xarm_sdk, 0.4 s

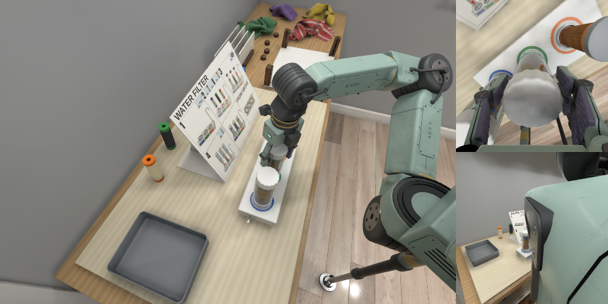R 536 91 159, 0 0 -100, -3 -100 0, 69. Base. Camera 299 396 685, 50 -31 -81, -55 -84 -2
arm.set_servo_cartesian([536.3, 91.0, 159.1, -179.9, -0.1, -1.5])
arm.set_gripper_position(489)
base.move(0.0, 0.0, 0.0)

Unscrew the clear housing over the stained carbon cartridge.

arm.set_servo_cartesian([536.2, 90.9, 158.3, -179.9, 0.0, -55.6])
arm.set_gripper_position(340)
base.move(-0.1, -0.2, 0.0)
